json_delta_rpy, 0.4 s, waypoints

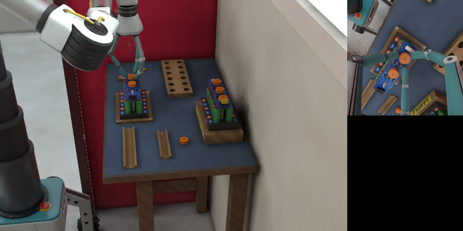R 436 18 103, 0 0 -100, 100 5 0, 32, tips 0 -22 199, 19 12 199, -19 11 199. Camera 410 -1320 804, 10 83 -55, 99 -12 -1

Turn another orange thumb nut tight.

{"arm": {"position": {"x": -0.8, "y": 0.0, "z": 0.1}, "rotation": {"roll": 0.0, "pitch": 0.0, "yaw": 61.9}, "thumb": {"thumb_x": 0.0, "thumb_y": -0.5, "thumb_z": 0.0}, "index": {"index_x": 0.5, "index_y": -0.7, "index_z": 0.1}, "middle": {"middle_x": -0.6, "middle_y": 0.4, "middle_z": 0.0}}}
